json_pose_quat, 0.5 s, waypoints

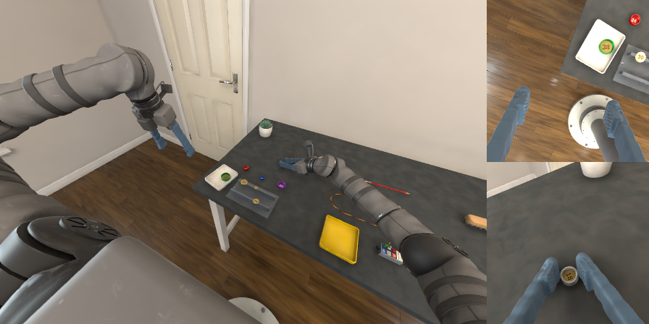R 728 117 23, 42 72 -56, 86 -50 0, 23. L 376 431 256, 20 3 -98, 12 -99 0, 98. Camera 94 37 592, 65 33 -68, 45 -89 0
{"right": {"position": [0.728, 0.117, 0.023], "rotation": [0.235, -0.765, -0.440, -0.407], "gripper": 0.023}, "left": {"position": [0.376, 0.431, 0.256], "rotation": [0.007, -0.993, -0.060, -0.103], "gripper": 0.098}}

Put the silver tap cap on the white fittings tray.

{"right": {"position": [0.706, 0.146, 0.065], "rotation": [0.240, -0.758, -0.452, -0.403], "gripper": 0.017}}
